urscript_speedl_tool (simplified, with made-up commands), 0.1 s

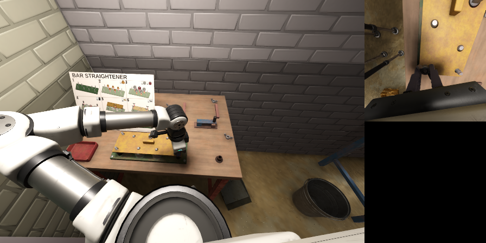R -21 550 298, 0 100 0, -25 0 97, 22. Base. Camera 629, 0 76 65, 100 0 0

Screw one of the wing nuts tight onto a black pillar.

speedl(in_tool([-0.001, -0.004, -0.001, 0.01, 0.00, 0.95]), a=5)
rq_move(255)
set_base([0.000, 0.000, 0.00])
